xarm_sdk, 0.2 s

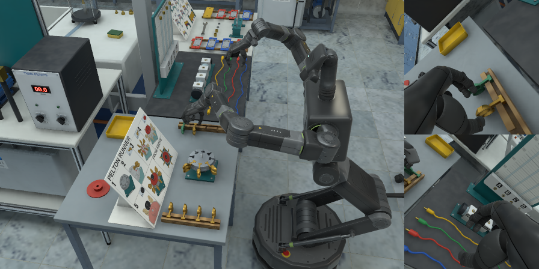R 438 -317 256, 0 0 -100, 100 0 0, 42, tips 15 18 124, 24 75 125, 6 75 125, -10 41 66, -21 39 60. L 613 -52 77, 0 0 -100, -100 0 0, 42, tips 15 -18 124, 23 -75 125, 6 -75 125, -10 -40 66, -21 -39 59. Base. Camera 316 1291 1210, 14 -73 -66, -99 -17 -2
right.set_servo_cartesian([438.1, -316.9, 256.3, -179.9, 0.0, 90.0])
right.set_gripper_position(370)
right.move_thumb(15.0, 18.2, 124.2)
right.move_index(23.6, 75.0, 125.5)
right.move_middle(6.0, 75.1, 125.3)
right.move_ring(-9.8, 40.5, 66.2)
right.move_little(-21.4, 39.1, 59.5)
left.set_servo_cartesian([612.7, -51.8, 76.8, 179.9, 0.2, -90.2])
left.set_gripper_position(375)
left.move_thumb(15.0, -18.0, 124.0)
left.move_index(23.5, -75.4, 125.4)
left.move_middle(6.1, -75.3, 125.1)
left.move_ring(-10.1, -40.0, 65.9)
left.move_little(-21.2, -38.7, 59.3)
base.move(0.0, 0.0, 0.0)

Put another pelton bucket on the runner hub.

right.set_servo_cartesian([437.9, -317.1, 256.3, -179.9, 0.0, 90.0])
right.set_gripper_position(376)
right.move_thumb(15.1, 17.5, 124.4)
right.move_index(23.6, 74.9, 125.5)
right.move_middle(6.0, 75.2, 125.4)
right.move_ring(-9.9, 40.6, 66.5)
right.move_little(-20.9, 39.0, 58.9)
left.set_servo_cartesian([611.9, -50.9, 58.6, 179.9, 0.2, -90.2])
left.set_gripper_position(303)
left.move_thumb(15.0, -22.0, 124.0)
left.move_index(23.5, -70.4, 125.4)
left.move_middle(6.1, -70.3, 125.1)
left.move_ring(-10.2, -39.9, 65.9)
left.move_little(-20.9, -38.8, 59.4)
